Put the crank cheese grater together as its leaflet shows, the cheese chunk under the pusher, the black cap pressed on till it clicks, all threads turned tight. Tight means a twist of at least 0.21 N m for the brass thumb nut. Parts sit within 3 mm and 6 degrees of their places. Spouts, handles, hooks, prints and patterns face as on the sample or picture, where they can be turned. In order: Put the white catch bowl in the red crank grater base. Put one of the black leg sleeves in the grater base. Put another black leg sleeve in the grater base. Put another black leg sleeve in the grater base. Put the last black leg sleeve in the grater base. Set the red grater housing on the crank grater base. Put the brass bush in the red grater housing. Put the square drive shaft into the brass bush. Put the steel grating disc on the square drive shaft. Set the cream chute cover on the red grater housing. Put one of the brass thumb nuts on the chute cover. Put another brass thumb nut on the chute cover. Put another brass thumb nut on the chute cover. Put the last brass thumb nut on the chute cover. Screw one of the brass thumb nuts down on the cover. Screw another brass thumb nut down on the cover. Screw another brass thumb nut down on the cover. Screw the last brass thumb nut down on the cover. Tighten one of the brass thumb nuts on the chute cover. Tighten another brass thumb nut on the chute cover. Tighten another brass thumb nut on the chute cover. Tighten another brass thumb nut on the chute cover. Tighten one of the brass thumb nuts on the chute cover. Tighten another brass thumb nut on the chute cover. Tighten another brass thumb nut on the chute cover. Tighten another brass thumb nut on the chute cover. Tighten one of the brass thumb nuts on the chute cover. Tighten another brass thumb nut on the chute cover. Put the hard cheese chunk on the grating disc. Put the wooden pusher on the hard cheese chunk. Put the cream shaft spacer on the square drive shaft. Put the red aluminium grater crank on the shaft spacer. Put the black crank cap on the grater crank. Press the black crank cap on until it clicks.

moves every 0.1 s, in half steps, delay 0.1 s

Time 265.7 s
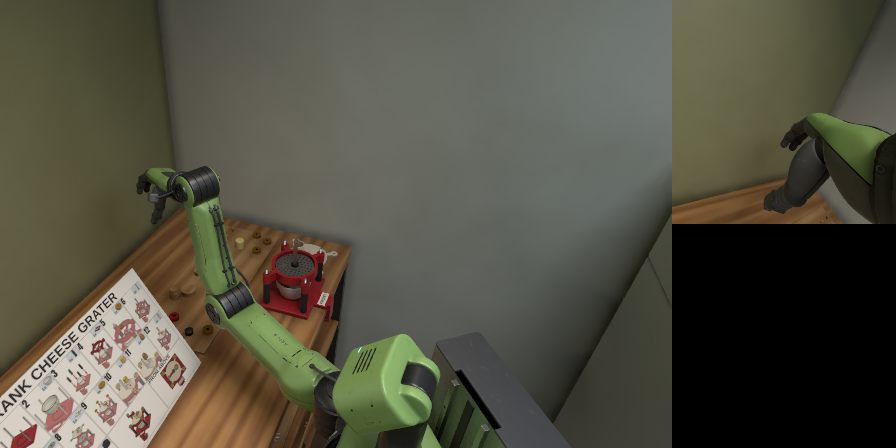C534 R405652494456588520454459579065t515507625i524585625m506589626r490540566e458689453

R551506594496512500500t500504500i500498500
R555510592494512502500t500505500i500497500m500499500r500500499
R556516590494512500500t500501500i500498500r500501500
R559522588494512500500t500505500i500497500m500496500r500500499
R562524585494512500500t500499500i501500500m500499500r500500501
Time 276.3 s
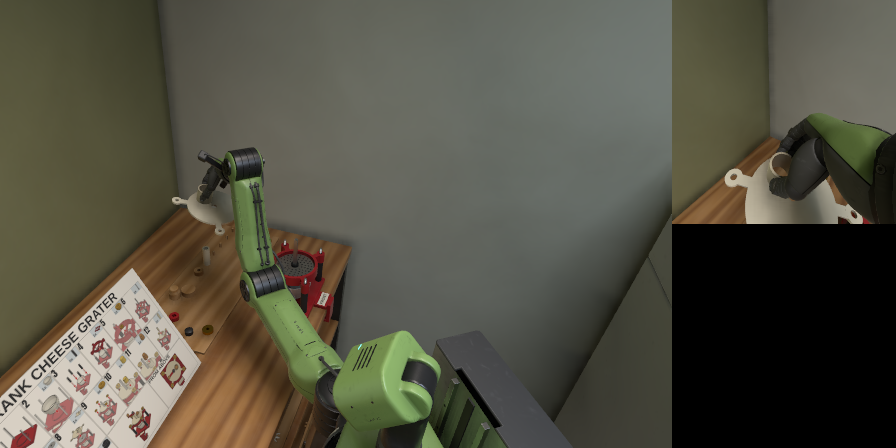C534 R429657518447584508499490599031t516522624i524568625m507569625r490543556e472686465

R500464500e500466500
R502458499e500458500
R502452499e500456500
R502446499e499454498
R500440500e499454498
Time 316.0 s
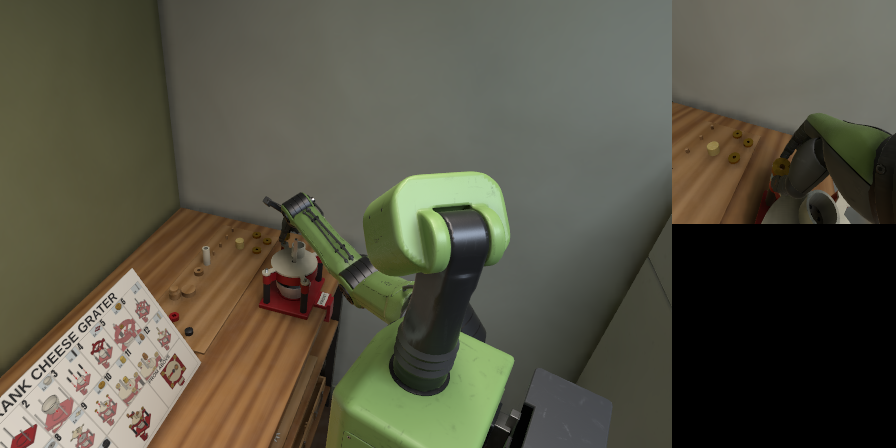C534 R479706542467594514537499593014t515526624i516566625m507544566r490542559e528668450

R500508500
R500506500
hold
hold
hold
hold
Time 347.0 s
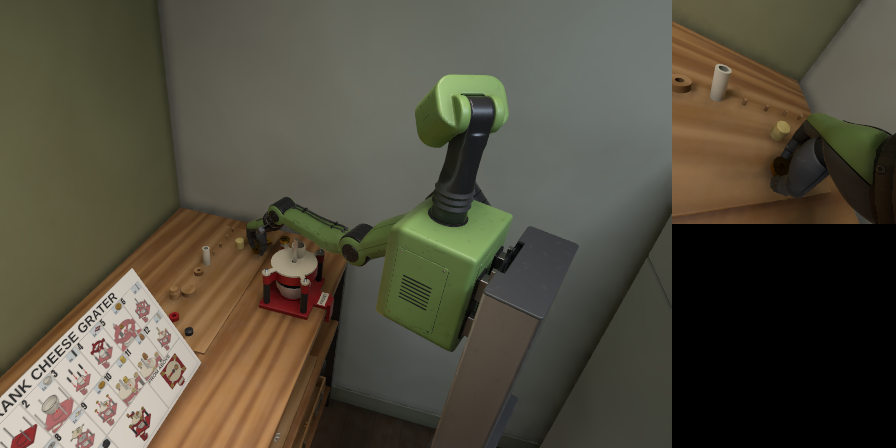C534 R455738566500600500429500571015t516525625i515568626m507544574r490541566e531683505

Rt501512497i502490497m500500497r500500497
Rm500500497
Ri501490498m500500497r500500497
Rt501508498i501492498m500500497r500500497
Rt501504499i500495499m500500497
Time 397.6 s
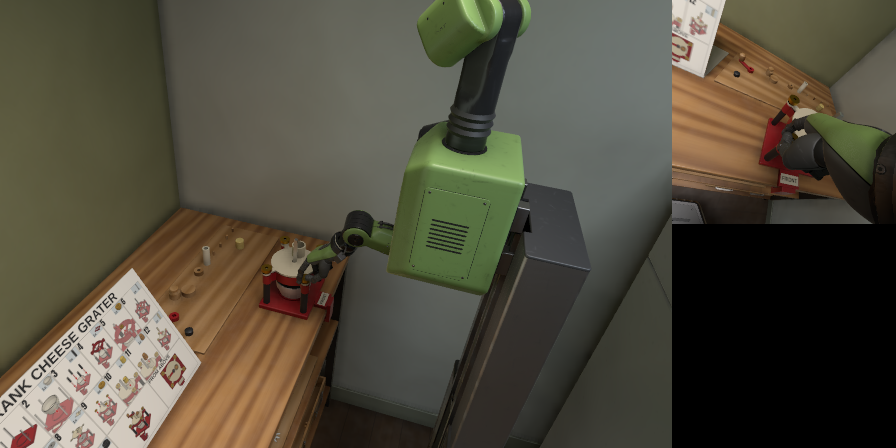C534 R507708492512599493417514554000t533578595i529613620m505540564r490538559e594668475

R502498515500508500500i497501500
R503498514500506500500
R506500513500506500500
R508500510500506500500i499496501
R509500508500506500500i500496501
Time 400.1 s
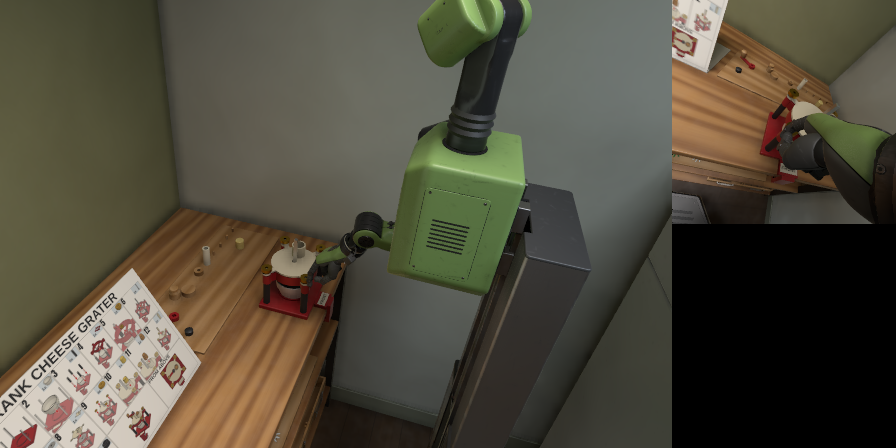C534 R513708491513599493416514553000t533578595i533605623m505540564r490538559e600665475

R485500498i499505498
R486500501i500504499
R486500503i497503499
R487500506500502500500i496504499
R489500510500504500500i497503499
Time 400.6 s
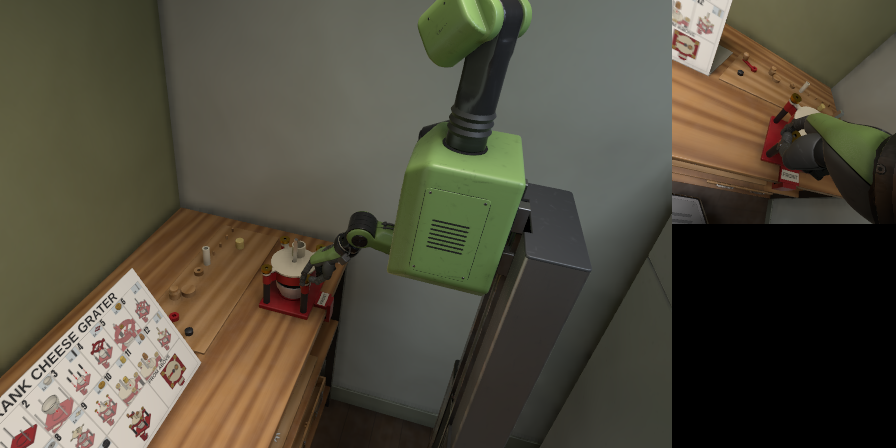C534 R509708491513599494416514552000t533578595i532609622m505540564r490538559e597667474

R491500511500504500500i497502499
R493500512500504500500i496502499
R494500513500506500500
R498500515500508500500i495502500
R502500515500508500500
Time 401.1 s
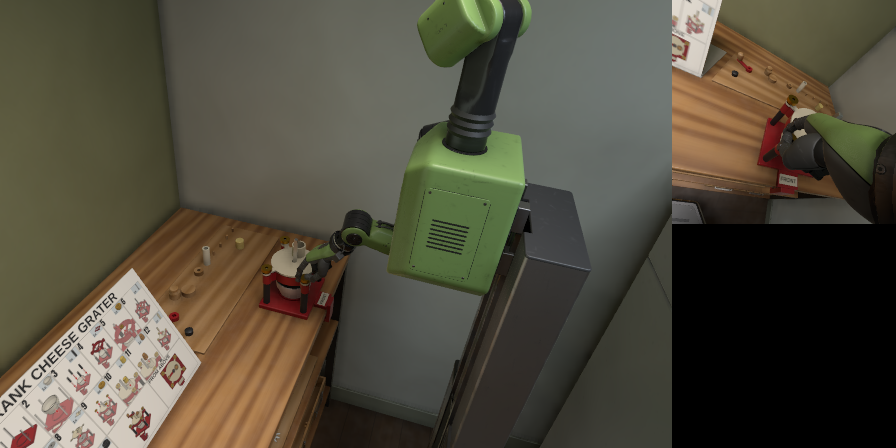C534 R507708493512599493418514556000t533578595i529613620m505540564r490538559e594668476

R504500512500506500500i497497501
R507500511500506500500
R510500511500506500500i498495502
R511500509500506500500i500496502
Ri500495502
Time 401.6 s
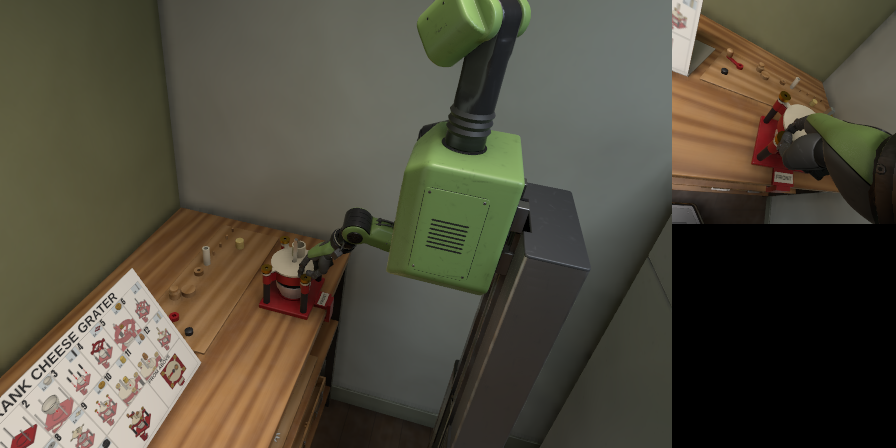C534 R508708496512599492421514560000t533578595i527613620m505540564r490538559e595667479

Ri500494502
Ri500494502
Ri500493502
hold
R507500500500502500500i500493503
R513500501
R516500501500502500500
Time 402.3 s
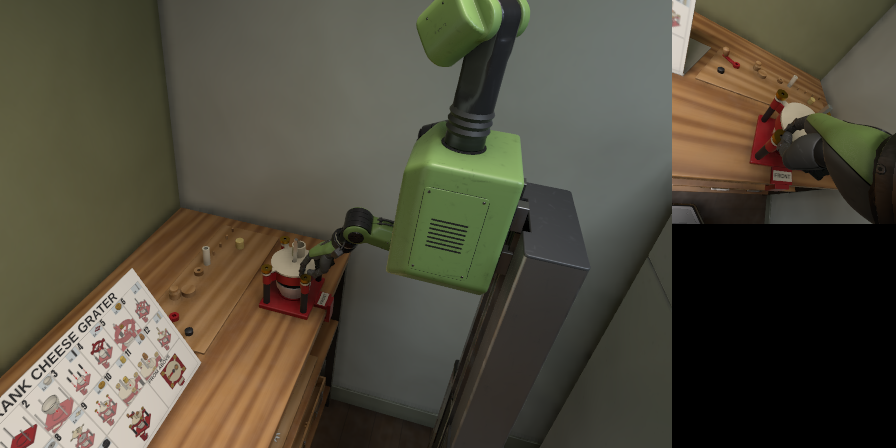C534 R509708497512599492422514561000t533578595i529613620m505540564r490538559e596666480

R517500499i499491503
R517498496
R516498493i501493502
R513500490500498500500
R512500488500496500500i502498501
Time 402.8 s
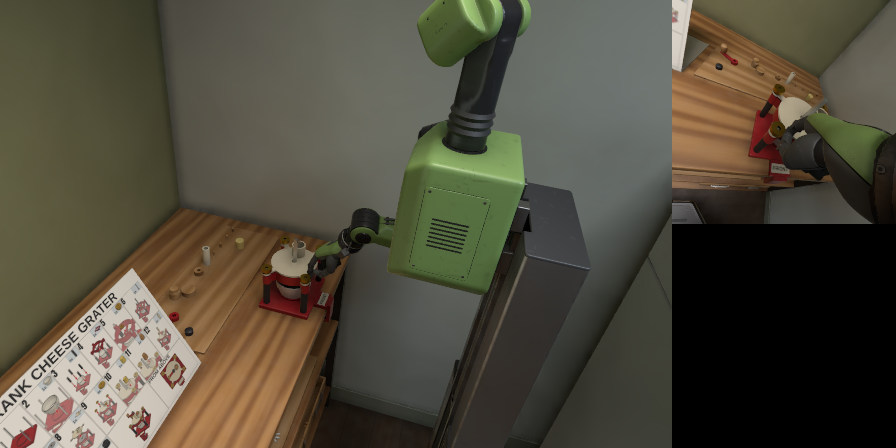C534 R513708496512599492423514562000t533578595i527605623m505540564r490538559e601664481

R509500489500494500500
R506500490500494500500i503499500
R503500488500494500500
R502500485500494500500i503500500
R499498483500492500500i504501500
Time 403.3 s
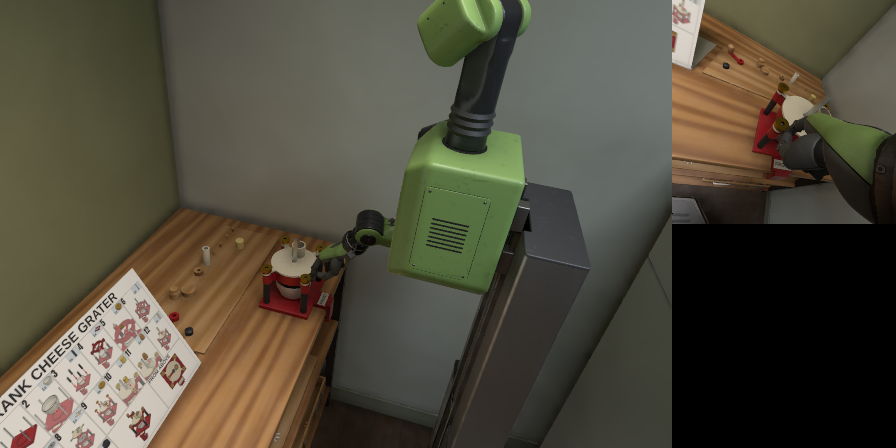C534 R515708495512599492420514559000t533578595i526608622m505540564r490538559e603663480

R498498480500492500500
R494498480499492502500
R489500484499492502500i504500499
R487500490500492500500i503501499
R487500494500494500500i502503499
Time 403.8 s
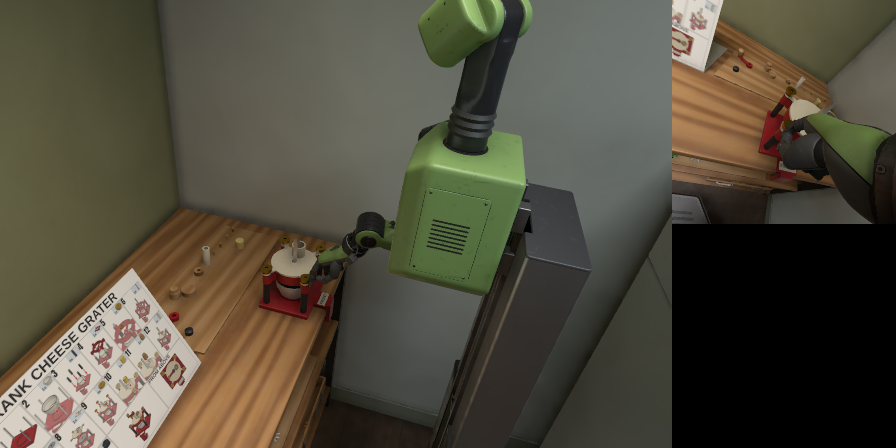C534 R514708491513599493417514554000t533578595i531605623m505540564r490538559e602664476

R487500494i501504498
R486500496500498500500
R482500498500498500500i501506498
R483500501i500507498
R485500505i500507498
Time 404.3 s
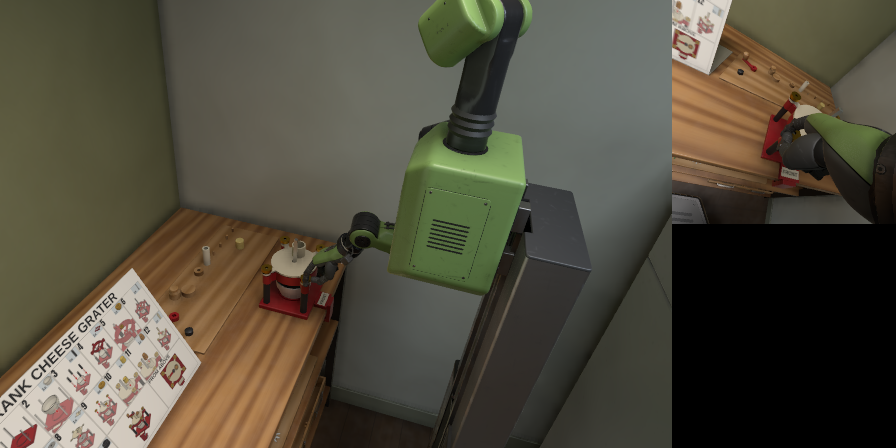C534 R510708490513599493416514552000t533578595i532607622m505540564r490538559e598667474

R489500507500502500500i499506498
R489500510500504500500i498505498
R491500511500504500500i497502499
R491500511500504500500i497501500
R495500511500506500500i496501500
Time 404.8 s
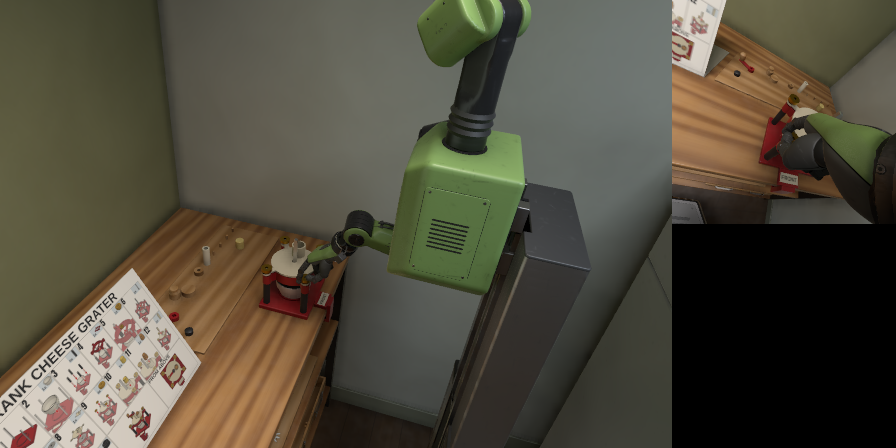C534 R507708492512599493417514554000t533578595i531614620m505540564r490538559e595668475

R499500513500506500500i496500500
R502500513500506500500i497498501
R503500511500506500500
R505500510500506500500
R508500510500506500500i498496502
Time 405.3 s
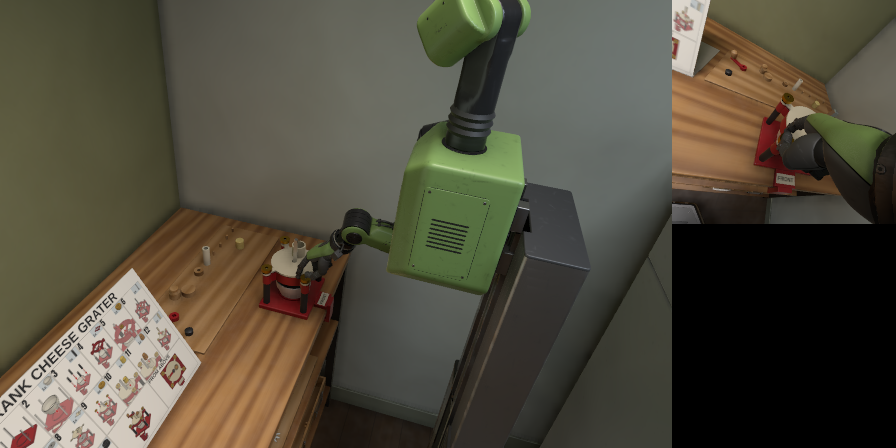C534 R507708495512599493420514558000t533578595i528614620m505540564r490538559e594668478

R509500508500506500500i499495502
R510500506500506500500i500494502
R514500504i500494503
R515500502500502500500i500493503
R516498501500502500500i500493503
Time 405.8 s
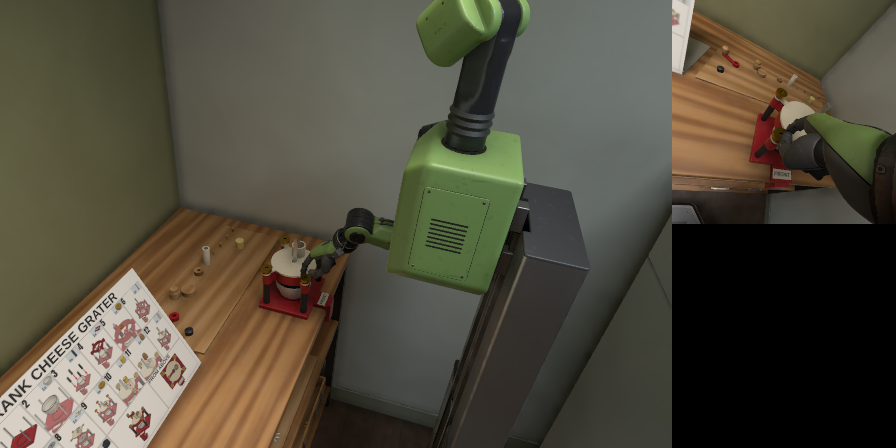C534 R510708497512599492423514562000t533578595i527612621m505540564r490538559e597666481

R517498496i501493502
R514500492i502495502
R512500491500496500500i502495501
R511500490
R509500489500496500500i502498500
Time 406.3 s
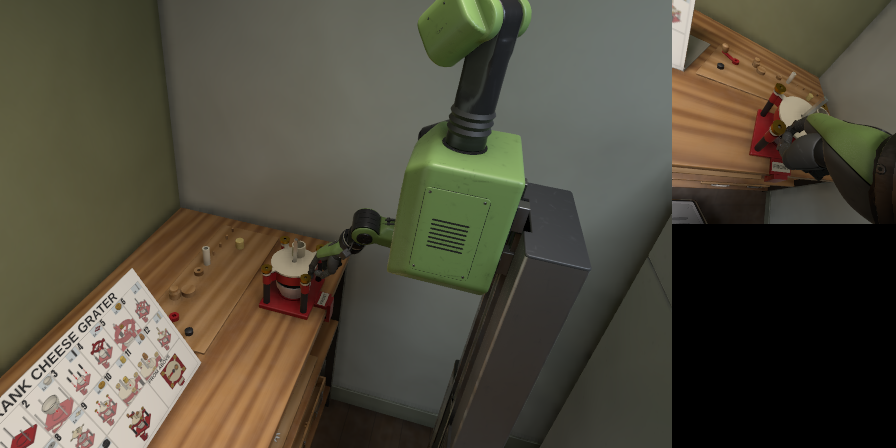C534 R514708496512599492422514561000t533578595i527606623m505540564r490538559e601664481

R507498488500494500500i502500500
R504498486500494500500i503500500
R501500487500494500500i503501500
R499500486500492500500i503502499
R497500486500492500500i502504499
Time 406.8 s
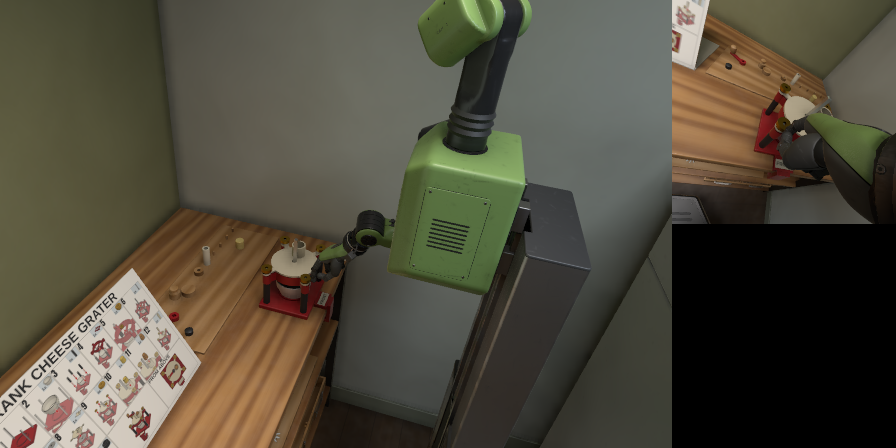C534 R515708493513599493419514557000t533578595i528605623m505540564r490538559e603663479

R493500489499494502500
R490500489500494500500i501505498
R489500491500494500500
R488500493
R484500495500496500500i501507497
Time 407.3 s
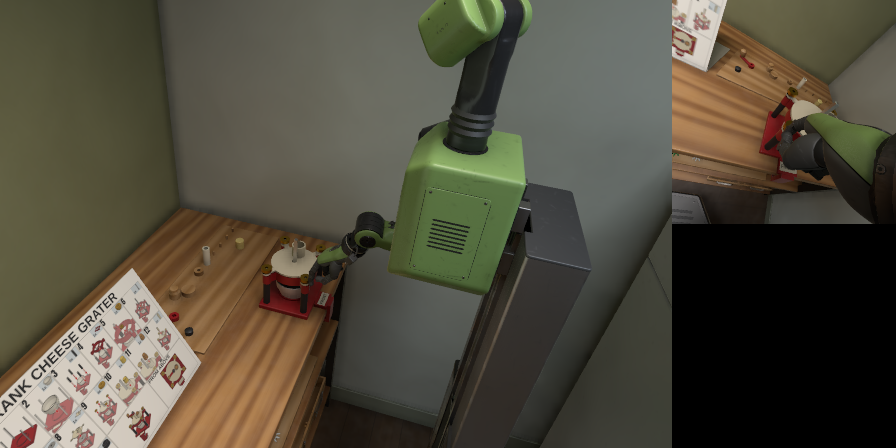C534 R514708491513599493417514554000t533578595i529605623m505540564r490538559e601665475

R483500497
R481500500
R480500502
R478500505i503512496
R477500507
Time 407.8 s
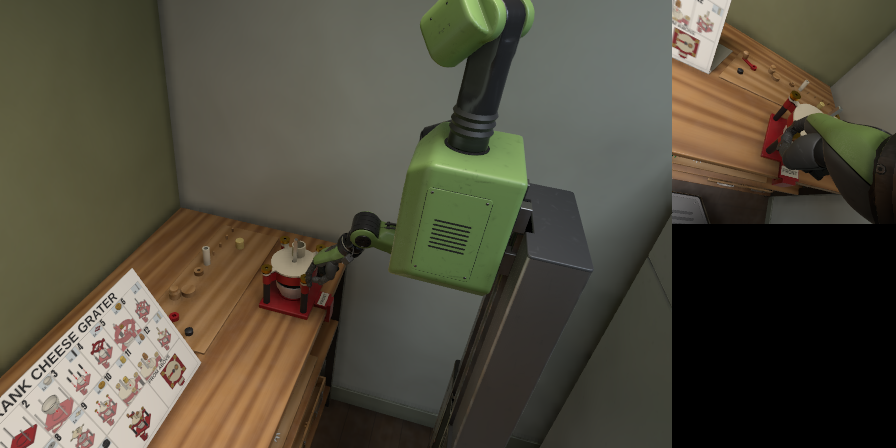C534 R511708491513599493416515553000t533578595i527598624m505540564r490538559e598667474

R476502509499502502500i504517495
R477502511499504502500i503519494
R483502516500506500500i501516494
R494502517i500512494
R499500513500506500500i498501500
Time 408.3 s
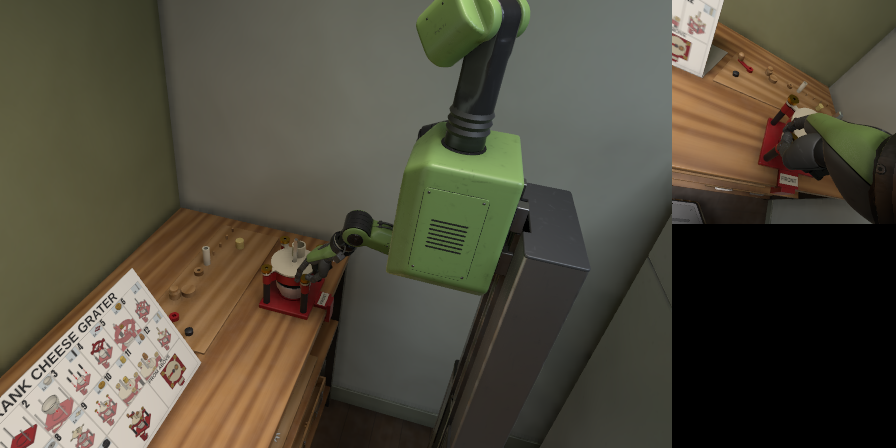C534 R507708493512599493417514554000t533578595i532616618m505540564r490538559e595668475

R501498510500508500500i497494503
R502498508500506500500i498491504
R504500509500506500500
R507500511500506500500i499495502
R511500509500506500500i498496502
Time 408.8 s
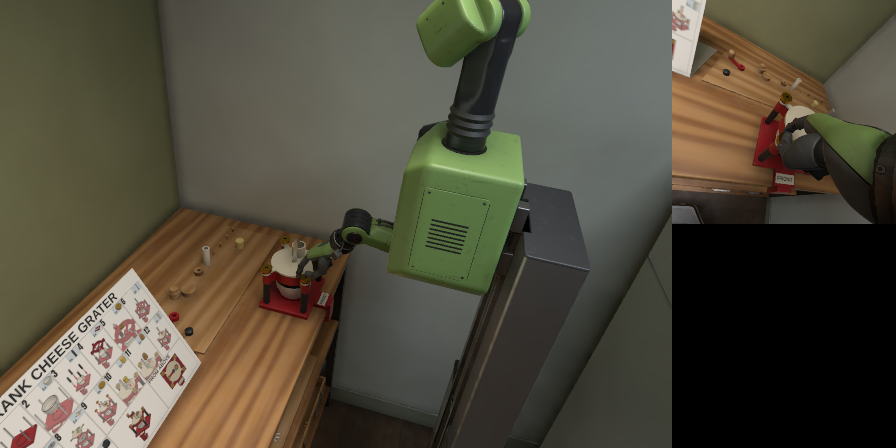C534 R507708496512599492421514560000t533578595i530613620m505540564r490538559e595667479

Ri498495502
R504500500
Ri498493503
Ri498493503
Ri498493503
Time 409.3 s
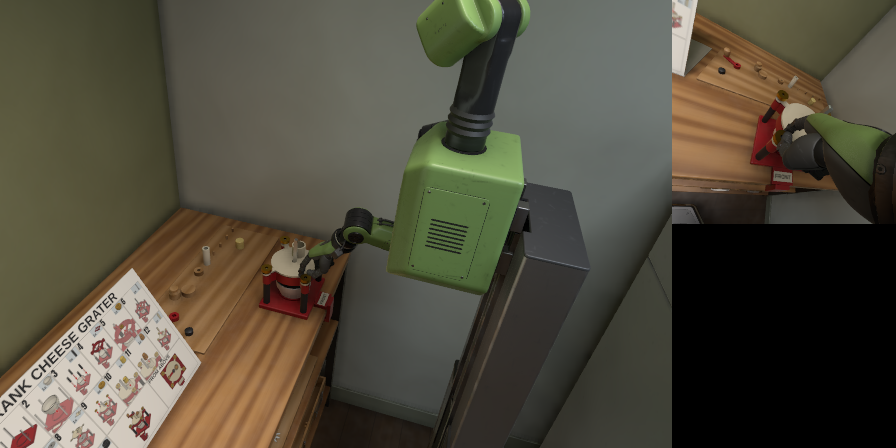C534 R508708496511599492422514561000t533578595i529612620m505540564r490538559e595667479

Ri498493503
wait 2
R509500501i498491503
R514500499501502498500
R519502500
R520502498i498490503
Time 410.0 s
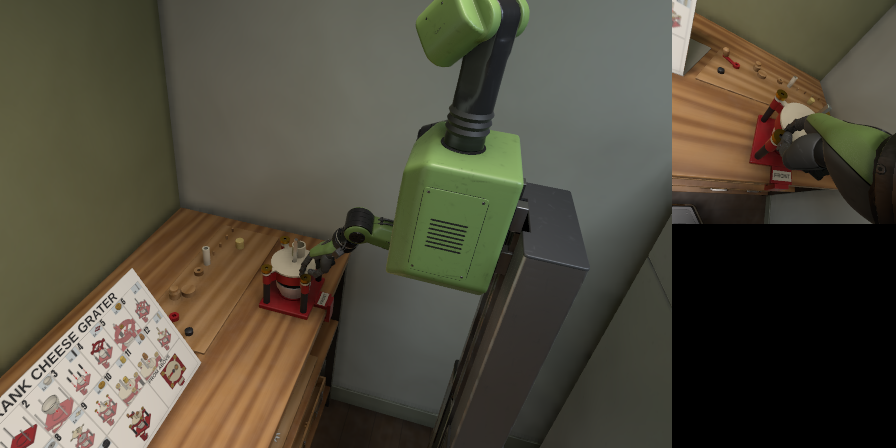C534 R509708497511599492422514561000t533578595i528613620m505540564r490538559e596666480

R518500494i500491502
R514500492500500500500i501492502
R512500491500498500500i502493502
R511498490500496500500i503498501
R509500489500496500500i503500500
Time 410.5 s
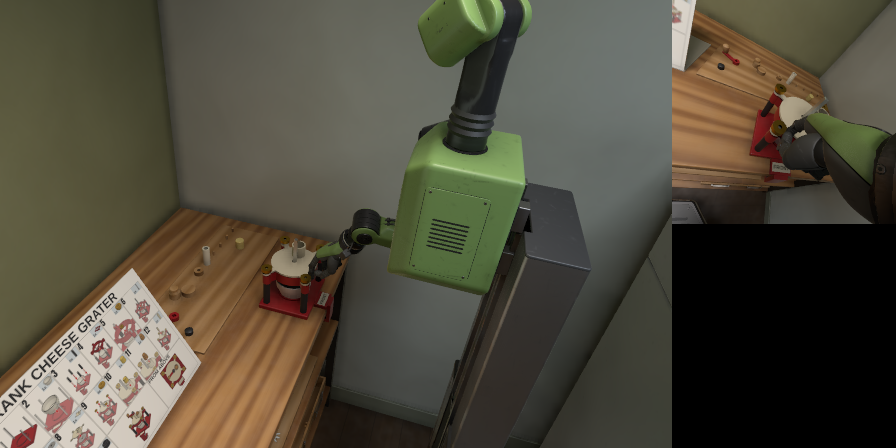C534 R513708496512599492422514561000t533578595i526603623m505540564r490538559e600664481

R506500490500494500500
R503500488500494500500i503501500
R502500485500494500500i503501500
R499498483500494500500i504500500
R495498481500492500500i505500500
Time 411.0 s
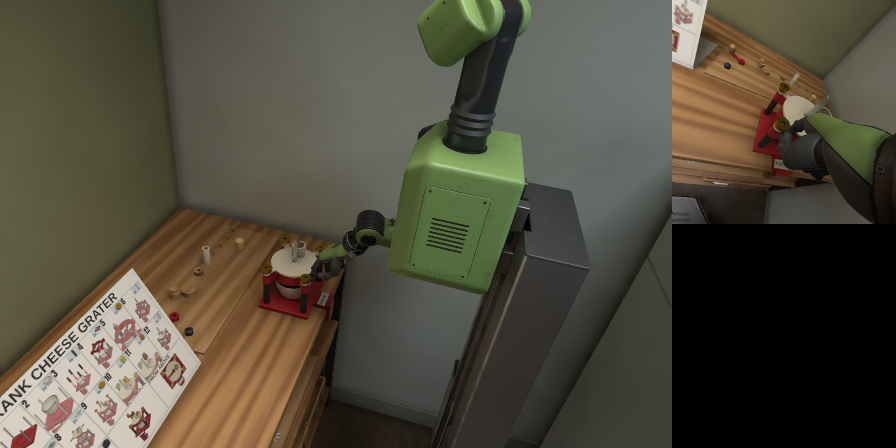C534 R515708494512599493420514558000t533578595i528606623m505540564r490538559e603663479

R493500484500492500500i504502499
R490500489499492502500i504503499
R488500493i502504498
R488500493500496500500i501505498
R487500494500496500500
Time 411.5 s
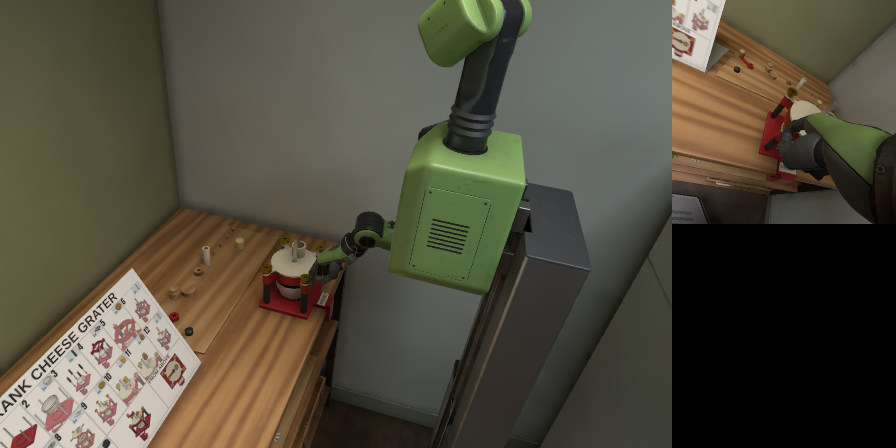C534 R513708491513599493417514554000t533578595i530604623m505540564r490538559e601665475

R485500498i501507498
R482500498i501508497
R480500502i501509497
R481500505
R480500506i502515495
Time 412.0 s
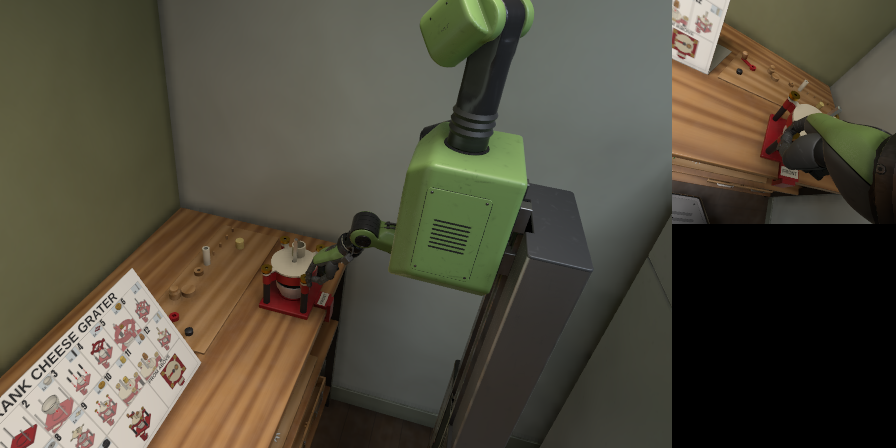C534 R511708491513599493416514553000t533578595i527597625m505540564r490538559e598666474

R479502508500502500500i503518494
R477502511i503520494
R483502516500504500500i501520493
R488502519500506500500i498521492
R496502518498508499500i498513494
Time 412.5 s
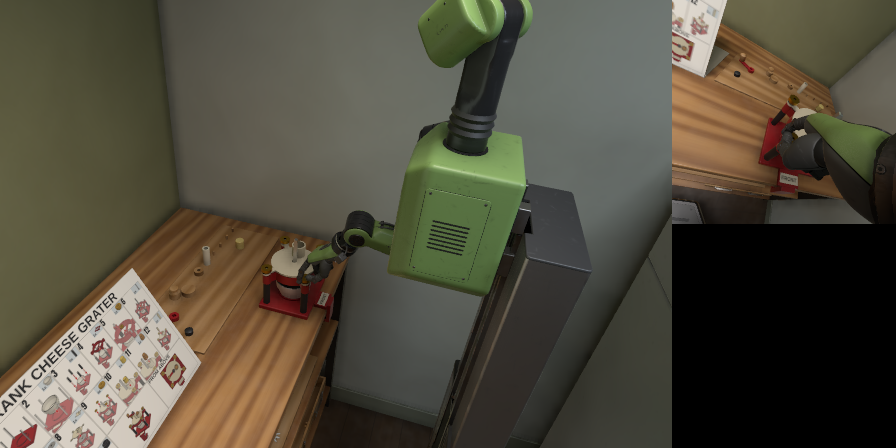C534 R507708493512599493417514554000t533578595i531617618m505540564r490538559e595668475

R500498512500508500500i498499501
R505498508500506500500i499491504
R505500508500506500500i499490505
R505500510500506500500
R508500510500504500500i499495502
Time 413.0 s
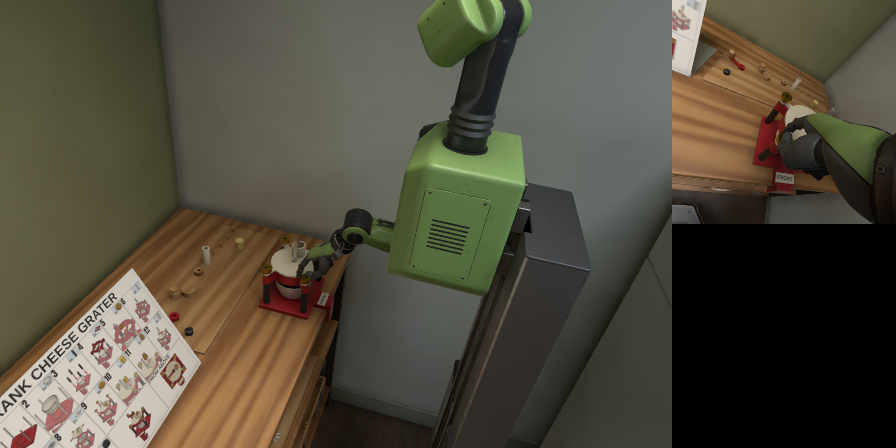C534 R508708496512599493421514559000t533578595i530614620m505540564r490538559e595667479

R513500506500504500500i499495502
R514500504500504500500i499495502
R513500501i499493503
R515500498i498492503
R517500496i500492503
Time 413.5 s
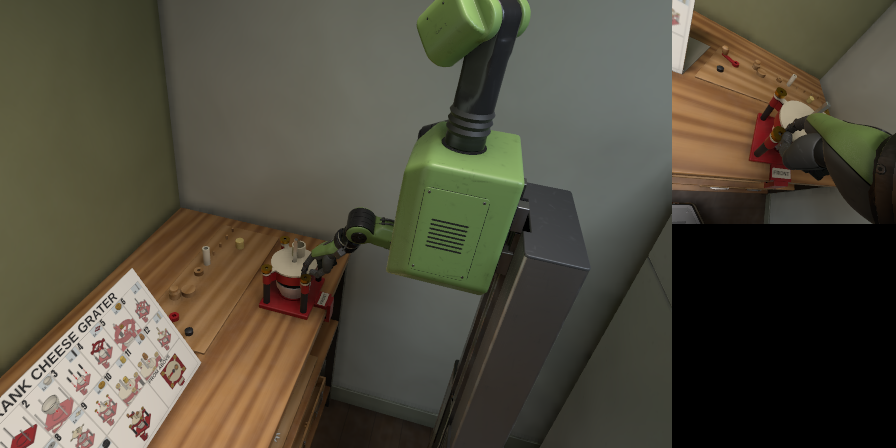C534 R510708497512599492422514561000t533578595i528613620m505540564r490538559e597666480

R515500495i500492503
R512500491i501491503
R512500488500496500500
R510500487i502496501
R506500490500494500500i503498500
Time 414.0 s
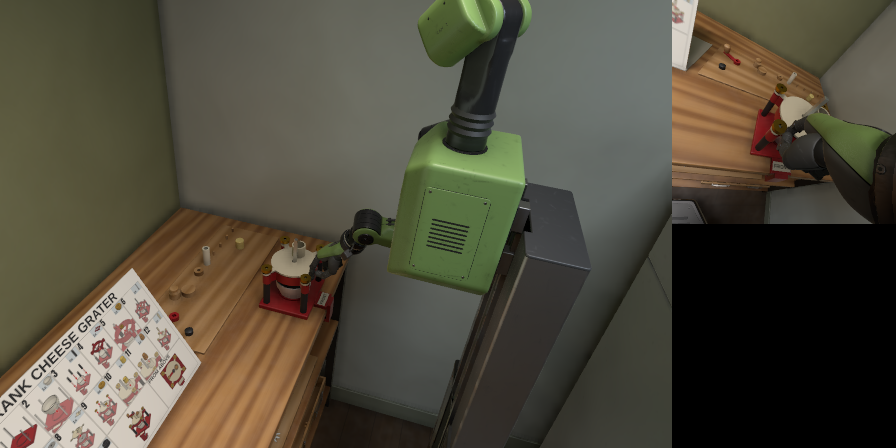C534 R514708495512599492422514561000t533578595i527604623m505540564r490538559e602663481

R503500488500494500500
R501500487500494500500i503500500
R499498483500492500500i504501500
R497498482500492500500i505499500
R493498481500492500500i505499500
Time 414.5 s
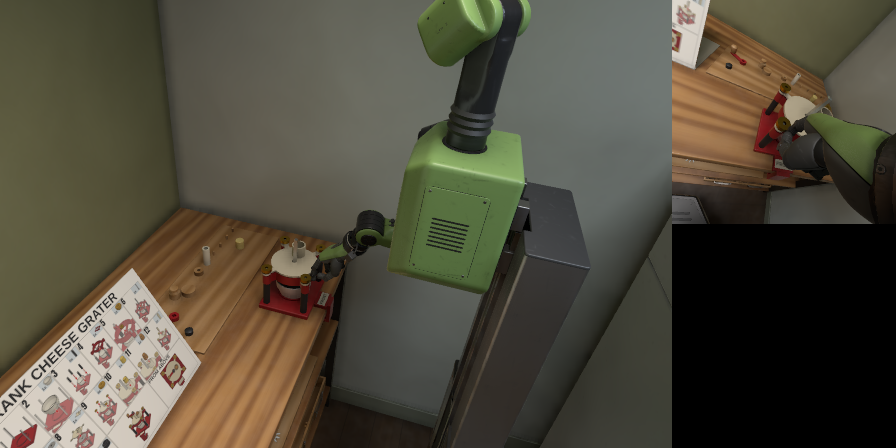C534 R515708494513599493420515558000t533578595i523610621m505540564r490538559e603663479

R489498479501492503500i509498501
R487498480501490503500i511497501
R482498480i513497501
R478496479502490501500i515497501
R474498477i516498500
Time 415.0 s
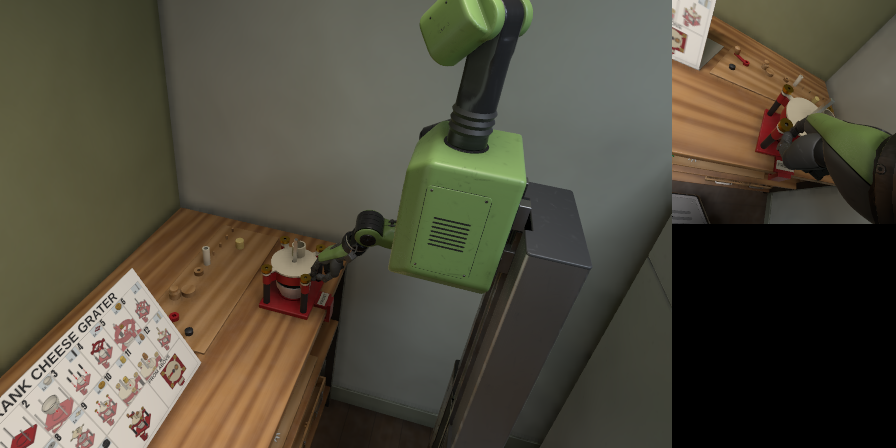C534 R514708494513599493419515556000t533578595i519607622m505540564r490538559e601664477

R472498476501490503500i518500500
R470500477i520501499
R467500477i521502499
R466500479500492500500i523502498
R465502481i525508496
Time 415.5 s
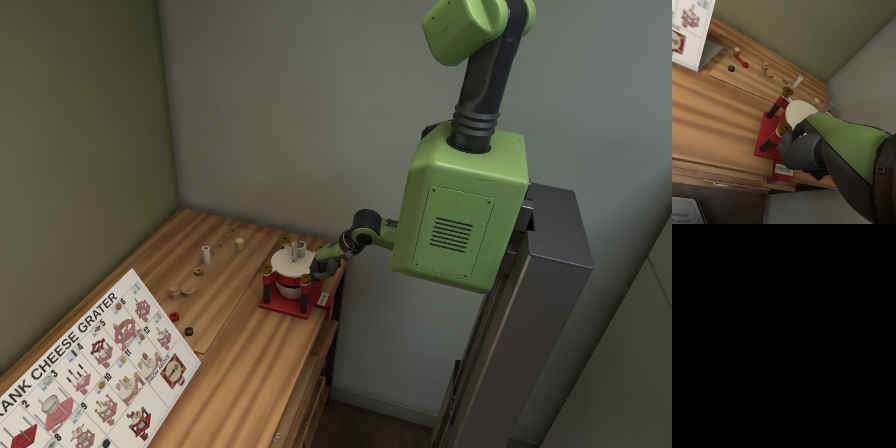C534 R512708494513599493419515556000t533578595i518599625m505540564r490538559e598666477

R466502484499494502500i525506497
R467502485499496502500i528515494
R467504489499496502500i528516493
R468504492499496502500i530520491
R469504493500496500500i529523490
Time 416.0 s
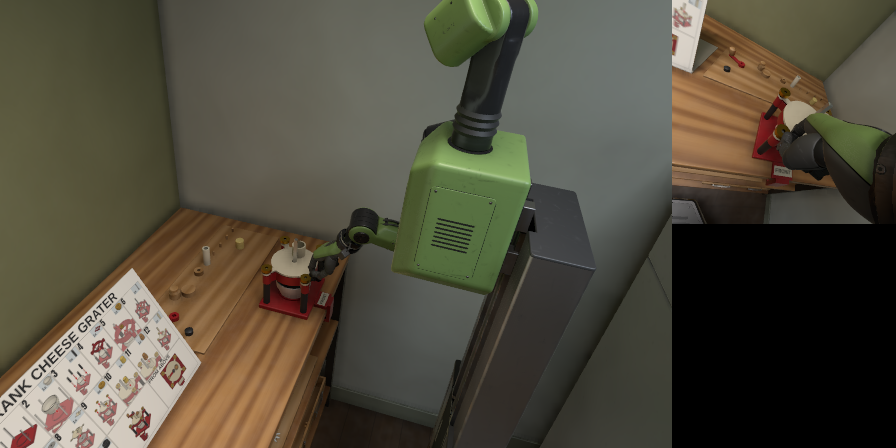C534 R511707496512599493420514559000t533578595i522592626m505540564r490538559e597666479

R470504496500498500500i528525489
R470504496499498502500i526527487
R471504494499498502500i525529486
R474504493500498500500i524532485
R476502493500498500500i524533483
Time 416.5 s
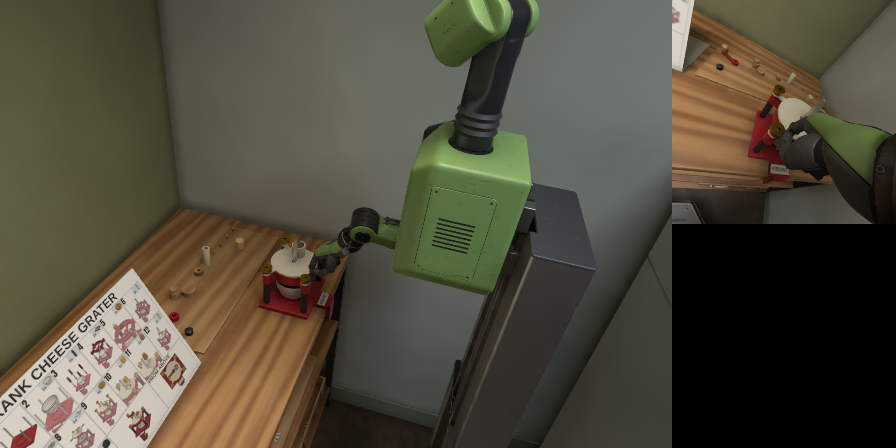C534 R512708497512599492423514562000t533578595i531591626m505540564r490538559e597666481

R478502494499498502500i524534481
R480502495i519535481
R481502493499496502500i517537480
Ri514535481
R475500494i512536480
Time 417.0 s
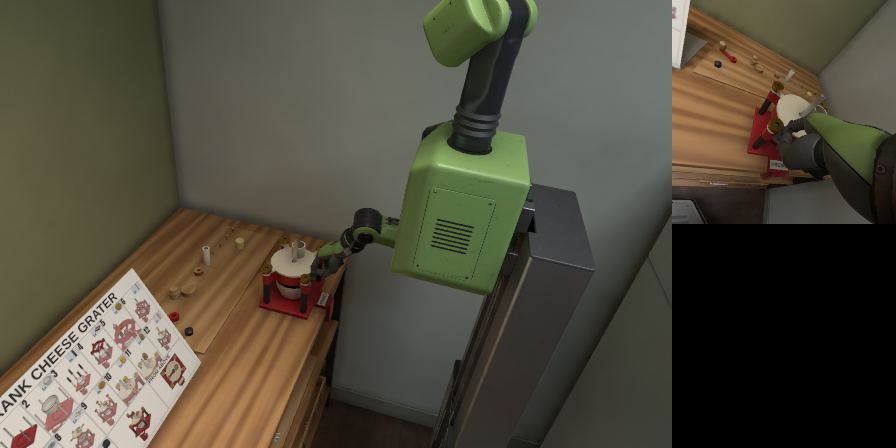C534 R515708497513599492423515563000t533578595i536599624m505540564r490538559e600664482

Ri511535479
Ri510532482
Ri509532482
Ri509522483
R498502492500498500500i496498502
